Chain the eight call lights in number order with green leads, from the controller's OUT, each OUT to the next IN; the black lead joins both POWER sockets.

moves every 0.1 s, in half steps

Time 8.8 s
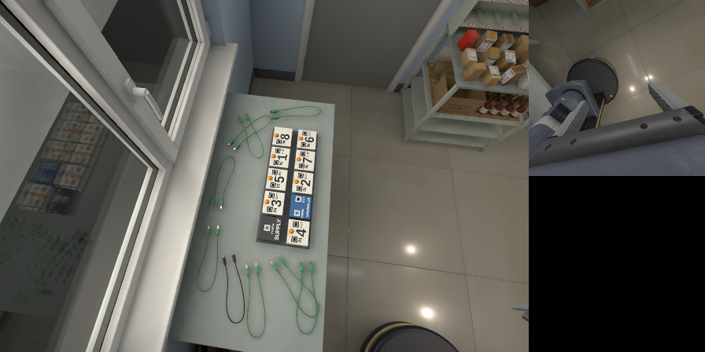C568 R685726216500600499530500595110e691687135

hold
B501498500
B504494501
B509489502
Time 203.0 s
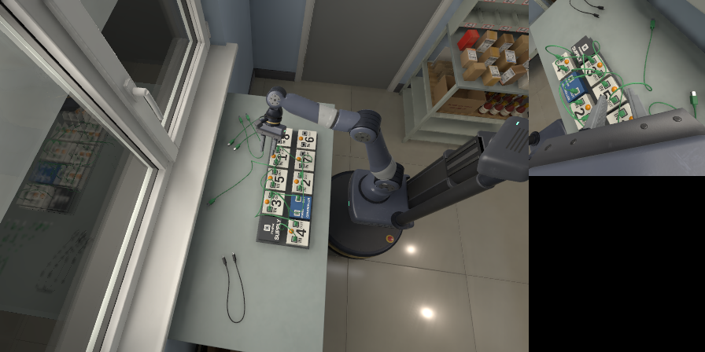C568 R503747372484581444412515546038e592703378

R470504478491554478500
R473504479491554478500
R473504479489554478500
R473504479487554479500
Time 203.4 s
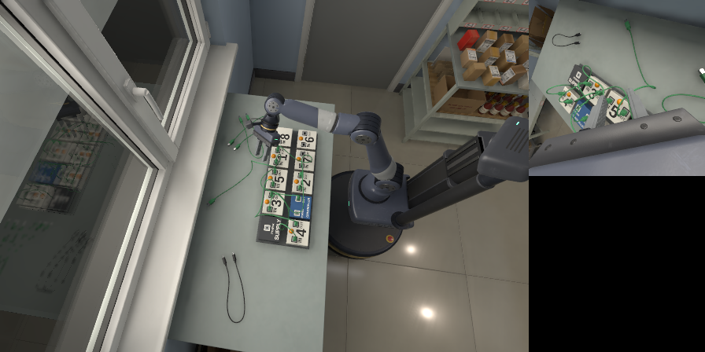C568 R496748367476581446441532575038e592703376

R473504481485554479500
R473506479485554479500
R473506481483554480500
R473504481482552480500
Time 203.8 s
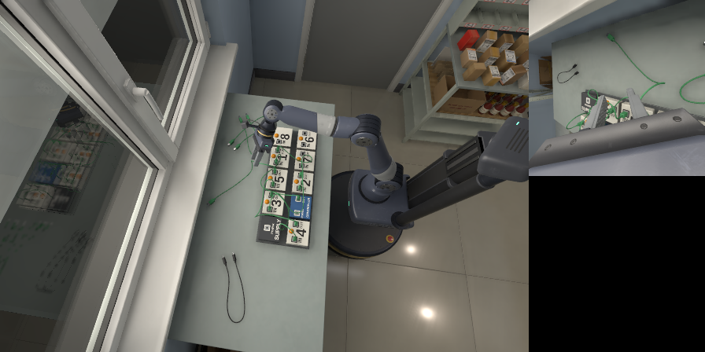C568 R490750363467579449481548586038e591703373

R475504480482552480500
R473508481480552481500
R473508479480552481500
R473508481478552482500
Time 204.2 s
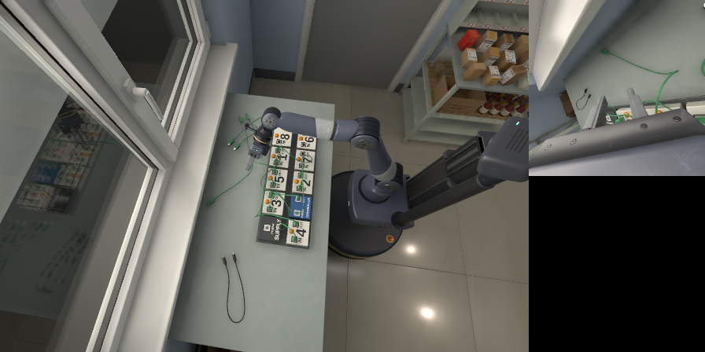C568 R484752358459578452522559577038e591703371

R475506480476552482500
R475508480476550482500
R473508481474550483500
R473510481473550485500
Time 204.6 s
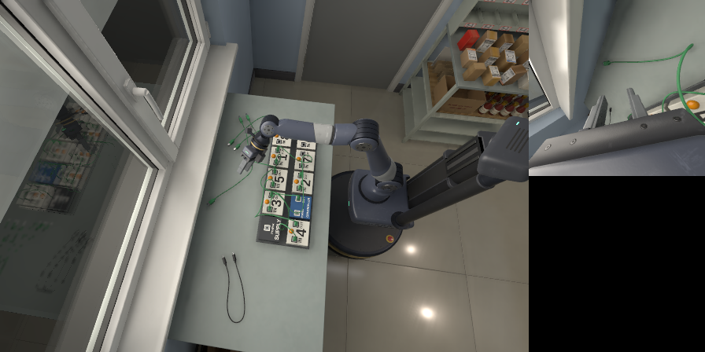C568 R477754354451575455556566550038e590703369

R475510480472550483500
R476510482472548483500
R474510483471548486500
R475512480469550486500
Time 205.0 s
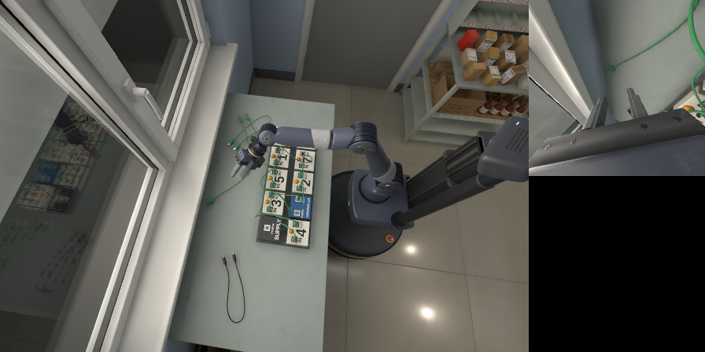C568 R471757350444572458575565511038e588704367

R475512480467550487500
R476514482465546488500
R476516484465546488500
R478516484465546488500
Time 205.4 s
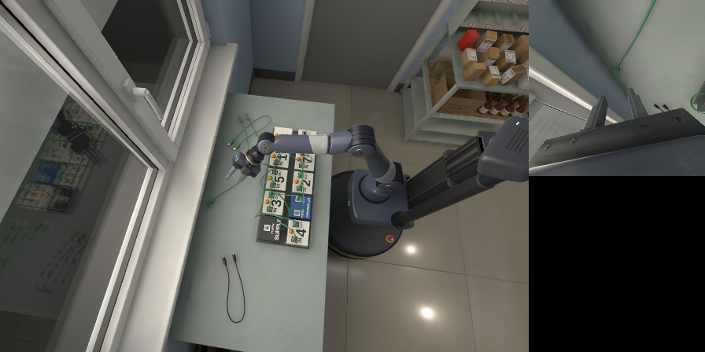C568 R466760346437567462577554467038e586705364

R478518482463546488500
R478518484461544489500
R478518484461544489500
R478520484462544491500
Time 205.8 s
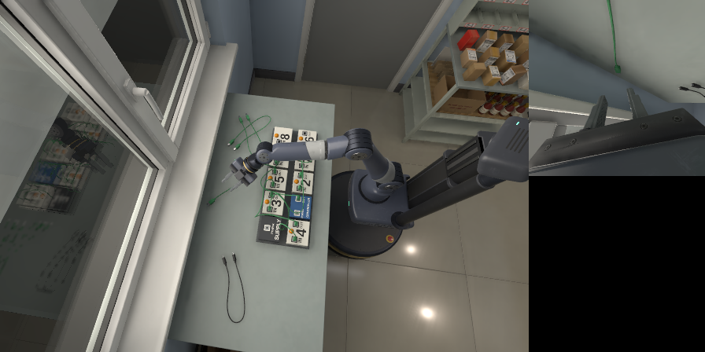C568 R461765342430563466564533430038e584707362

R476526484460542491500
R473534481458540492500
R469542480460538493500
R466554479471528494500
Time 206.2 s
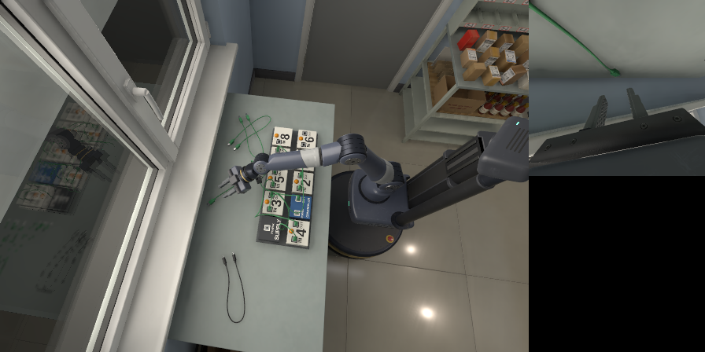C568 R454774337425558469541506409038e579711359

R467556481482516497500
R475546487492508500500
R486526494
R495510497
